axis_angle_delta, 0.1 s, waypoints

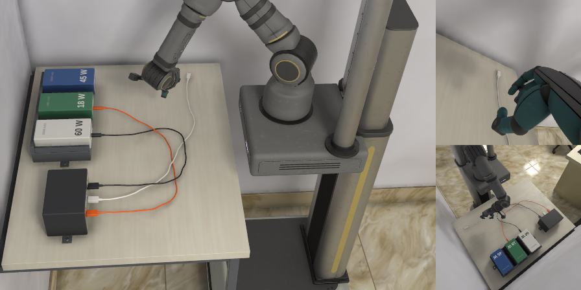R 371 -166 88, 2 -22 -98, -50 -85 18, 15, tips 14 20 91, 14 59 92, 6 36 63. Base. Camera 413 1276 1281, -10 -71 -70, -99 9 5

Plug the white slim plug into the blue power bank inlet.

position: -2.1 -3.6 -0.8; rotation: -0.06 -0.14 -0.99 23.0; gripper: 1.6; thumb: 0.0 0.0 0.0; index: 0.0 0.0 0.0; middle: 0.0 0.0 0.0
base: 0.0 0.0 0.0
